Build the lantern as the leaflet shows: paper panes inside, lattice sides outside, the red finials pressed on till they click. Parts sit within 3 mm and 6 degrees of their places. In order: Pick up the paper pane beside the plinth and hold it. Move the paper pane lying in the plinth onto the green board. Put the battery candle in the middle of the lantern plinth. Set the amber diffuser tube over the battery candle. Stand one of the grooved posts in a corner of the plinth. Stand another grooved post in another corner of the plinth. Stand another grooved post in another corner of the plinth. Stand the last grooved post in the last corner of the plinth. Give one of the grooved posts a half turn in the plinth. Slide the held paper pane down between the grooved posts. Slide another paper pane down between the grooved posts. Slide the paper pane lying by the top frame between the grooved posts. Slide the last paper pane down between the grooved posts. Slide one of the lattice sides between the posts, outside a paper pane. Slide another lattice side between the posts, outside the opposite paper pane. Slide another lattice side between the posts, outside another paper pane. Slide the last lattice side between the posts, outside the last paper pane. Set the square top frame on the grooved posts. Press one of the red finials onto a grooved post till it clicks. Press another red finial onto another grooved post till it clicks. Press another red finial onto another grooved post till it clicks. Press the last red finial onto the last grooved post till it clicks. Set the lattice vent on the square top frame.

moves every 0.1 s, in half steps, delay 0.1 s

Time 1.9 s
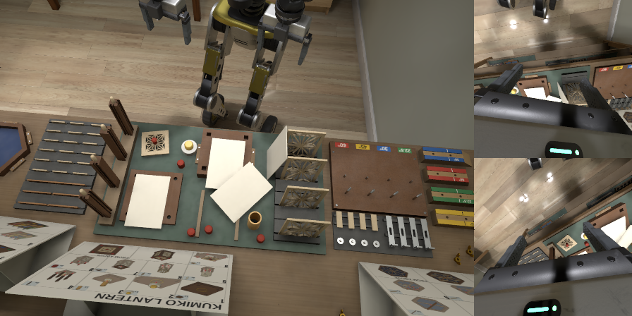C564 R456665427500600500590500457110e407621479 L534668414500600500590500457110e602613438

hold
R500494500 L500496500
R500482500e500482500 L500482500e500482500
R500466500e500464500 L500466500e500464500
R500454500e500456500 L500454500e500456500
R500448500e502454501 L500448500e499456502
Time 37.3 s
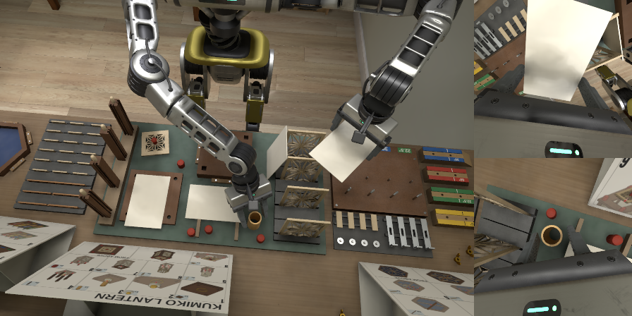C564 R518718310521588458410501457054e452645374 L577676350500600500431500572103e617620410

hold
hold
R500500500500500500465
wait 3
R497474505
R494448515e475452491
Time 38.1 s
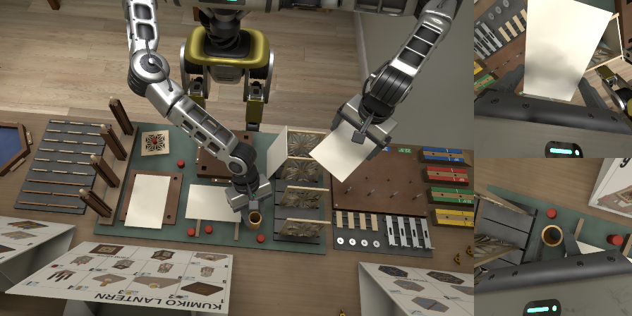C564 R519718310521588458410501457035e453645374 L577676350500600500431500572103e617620410

R484438539
R473446567
R466452582
R464458590
R465466592
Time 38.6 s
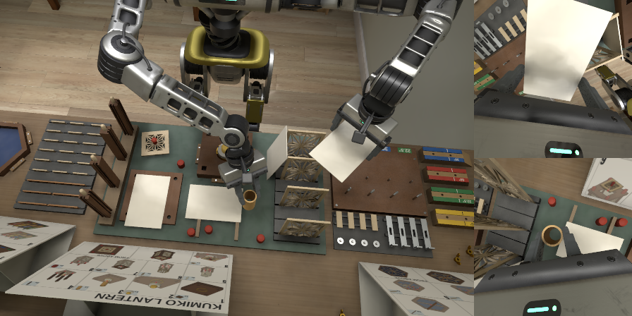C564 R513704323521588457410501456035e440629372 L577677350500600500431500572103e617620410

R464470594
R464474594501500503500
R464480594e464464513
R465488588e471472512
R469496581e473484508
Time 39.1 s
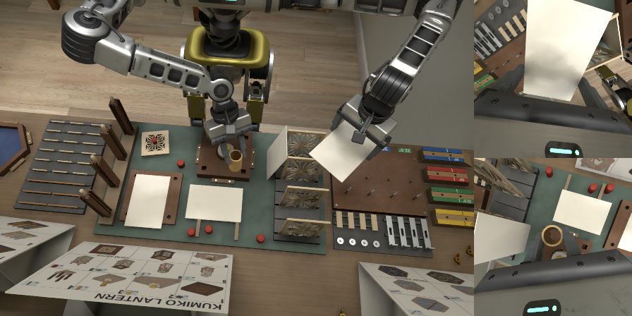C564 R504696349521588457410500456035e426618375 L577676350500600500431500572103e617620410

R475506564e486498504
R483516545e496506500
R491522525
R497522510
R499514502
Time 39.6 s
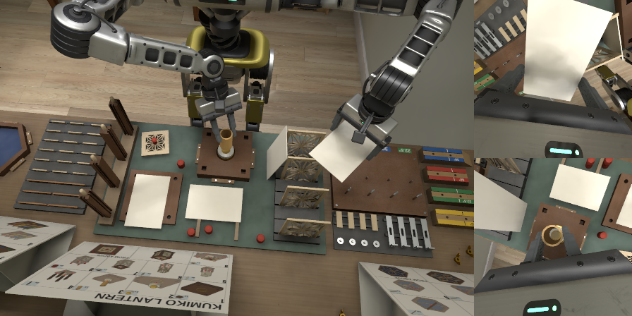C564 R498698364520588457410500457035e423618376 L577676350500600500431500572103e617620410

R500506500
hold
hold
hold
R499502502
R499506502
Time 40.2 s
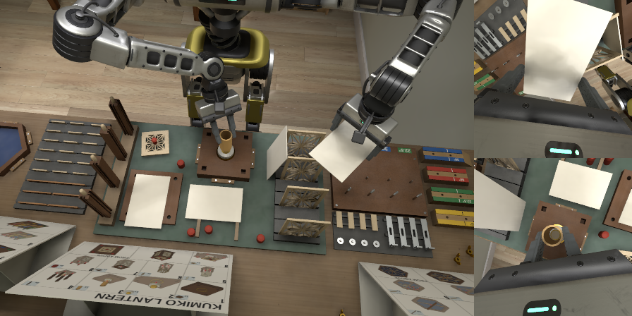C564 R497700364520588458410500456035e423619376 L577677350500600500431500572103e617620410

R499508502
R499510502
R500510500
R500510500
R500512500
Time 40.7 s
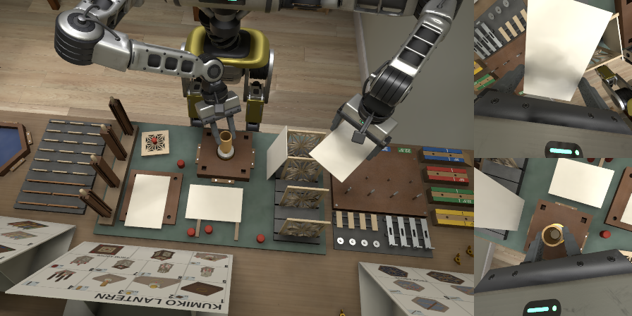C564 R497702364520588458410500456035e423621375 L577676350500600500431500572103e617620410

R500512500
R500510500
R500510500
R500510500
R500510500
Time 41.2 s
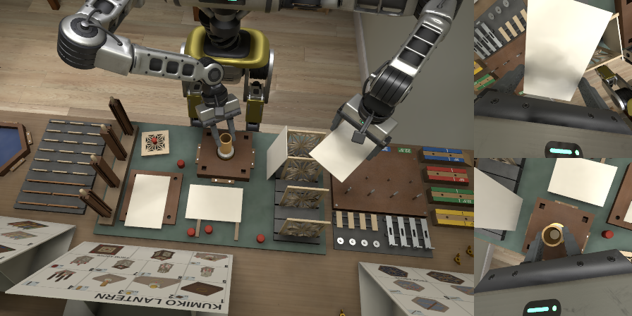C564 R497706364520588458410500457035e424623375 L577676350500600500431500572103e617620410

R500508500
hold
hold
R500500500
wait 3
R500500500500500500517
hold
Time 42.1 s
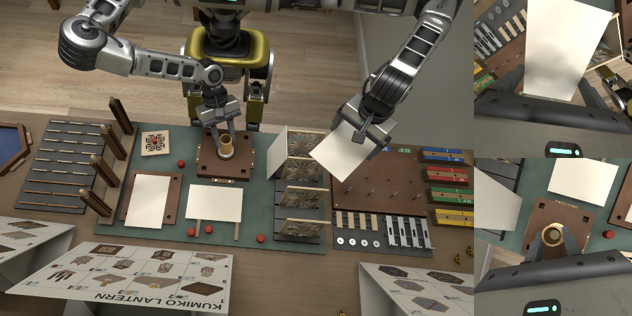C564 R497706364520588458410500457035e424624374 L577677350500600500431500572103e617620410

hold
hold
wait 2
R493476512
R484450526502500501490
R465436524506506501500
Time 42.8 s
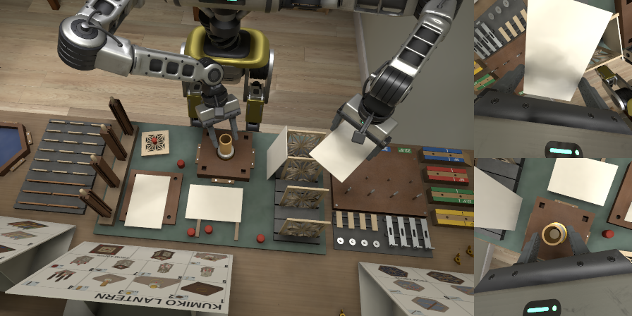C564 R497704365520588458410500456052e423623375 L577677350500600500431500572103e617620410

R449436516512512502500e446446530
R430440513516518504500e431448540
R417446515518520505500e417458549
R409450518519518503500e409470561
R407454518519518503500e410478568
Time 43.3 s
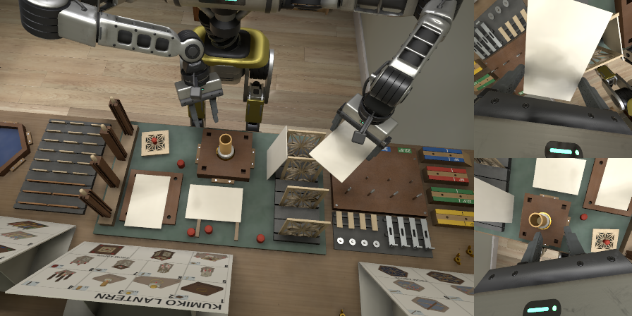C564 R481688370514593466405502467042e407610384 L577677350500600500431500572103e617620410

R405458517518518505500
R403460517518520505500
R402464518519520503500
R401468520519518503500
R398474521518518505500
